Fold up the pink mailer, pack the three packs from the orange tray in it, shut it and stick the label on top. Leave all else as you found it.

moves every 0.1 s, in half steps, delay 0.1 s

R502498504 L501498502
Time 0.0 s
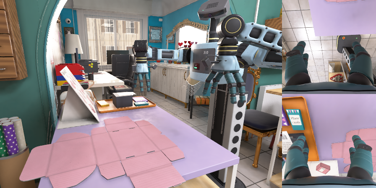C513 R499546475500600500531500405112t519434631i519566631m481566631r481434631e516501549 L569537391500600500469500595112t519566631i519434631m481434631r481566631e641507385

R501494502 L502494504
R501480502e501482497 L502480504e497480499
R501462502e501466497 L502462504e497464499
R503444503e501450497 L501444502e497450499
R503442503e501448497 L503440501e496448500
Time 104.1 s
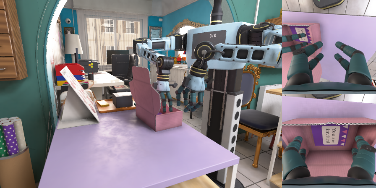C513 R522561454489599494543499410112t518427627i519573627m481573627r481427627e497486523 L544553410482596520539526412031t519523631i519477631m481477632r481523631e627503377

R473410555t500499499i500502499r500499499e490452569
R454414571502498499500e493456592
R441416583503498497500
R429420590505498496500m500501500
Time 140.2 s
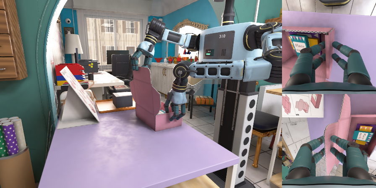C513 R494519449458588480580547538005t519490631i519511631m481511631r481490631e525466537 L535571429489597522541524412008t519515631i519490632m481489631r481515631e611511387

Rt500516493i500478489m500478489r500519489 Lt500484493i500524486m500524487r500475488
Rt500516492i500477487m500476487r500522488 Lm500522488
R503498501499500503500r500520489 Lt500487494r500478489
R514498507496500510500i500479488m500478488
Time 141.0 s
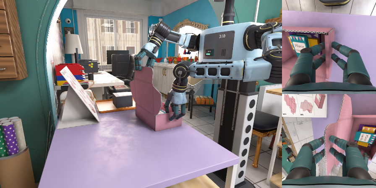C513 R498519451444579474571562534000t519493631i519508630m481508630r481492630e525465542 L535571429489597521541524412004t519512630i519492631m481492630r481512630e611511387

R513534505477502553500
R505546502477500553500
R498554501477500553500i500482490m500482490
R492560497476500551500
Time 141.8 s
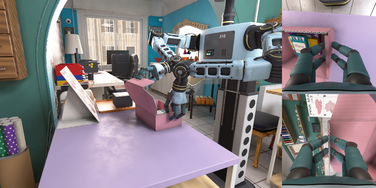C513 R495534450411521459519598509000t518494630i519507630m481507630r481494629e524480533 L535571429489597521541524412004t519512630i519492631m481492630r481512630e611511387

R495534498488498524500e504560488
R517488510506500484500i500480488m500480489r500517491
R538448519524502449500
R549428523531500433500
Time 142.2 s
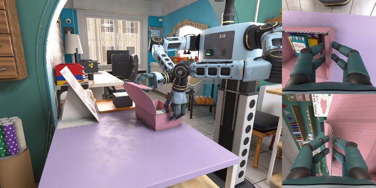C513 R497533451413527460525596512000t518494630i519508630m481508630r481494629e523483535 L534571428489597522541524412004t519512630i519492631m481492630r481512630e611511387

R548428521530498436500
R535448516519498453500i500478488m500479488r500516492
hold
R508488503
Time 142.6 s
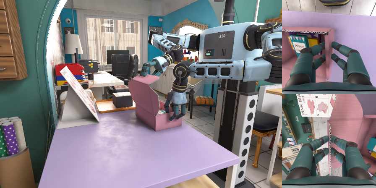C513 R503526453423552464547585522000t519494630i519507630m481508630r481494629e523473542 L535571429489597521541524412004t519512630i519492631m481492630r481512630e611511387

hold
R503498501
hold
hold
hold
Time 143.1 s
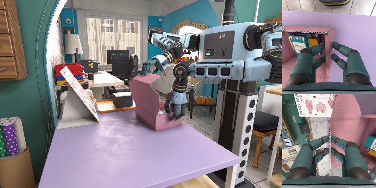C513 R503526453423553464548585523000t519494630i519507630m481508630r481494629e523472543 L534571428489597521541524412004t519512630i519492631m481492630r481512630e611511387

L501496502
hold
hold
Rt500513493i500478487m500478487r500516492
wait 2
Rt500508496i500486493m500486493r500510496 Lt500493497i500514493m500513493r500486494
Rt500501499i500498499m500498499r500502499 Lt500499500i500503499m500502499r500498499
Rt500498500i500502500m500502500r500498500 Lt500502500i500498500m500498500r500502500
Rt500497500i500504500m500504500r500496500 Lt500503500i500496500m500496500r500504500
Rt500492500i500508500m500508500r500492500 Lt500508500i500489500m500489500r500507500
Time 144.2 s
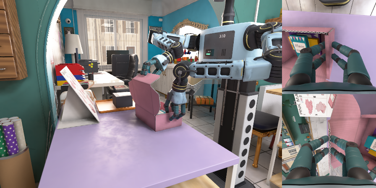C513 R503526453423553464548585522002t519492630i519510631m481510631r481492630e523472543 L534571429489597522541524412009t519515630i519489631m481489631r481515631e611511387

Rt500484501i500514500m500514500r500483501 L503498501t500511500i500486499m500487500r500510500
Rt500487501i500512500m500512500r500487501 Lt500508501i500489500r500507500
Rm500508500 Lt500503501i500494500m500494500
Ri500503500 Lr500501500
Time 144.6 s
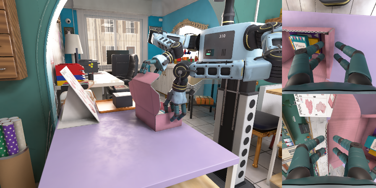C513 R503526453423553464548585522028t519478631i519522631m481522631r481478631e523472542 L535571429489597522541524412031t519524631i519477631m481478631r481523631e611511387

hold
R506496504
R516488508
R528480514 L502488499
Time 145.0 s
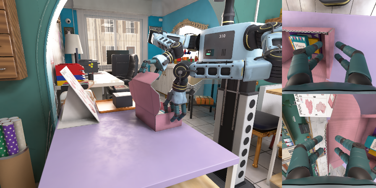C513 R504525454423553464548585522029t519477631i519523631m481523631r481477631e523472543 L535571428489597522541524412030t519523631i519477631m481477631r481523631e611511387

R538474519 L504462494
R530464531494496485500 L504444490
R501446554479488448500 L504444490
R463440578465480415500 L499446483502508504500
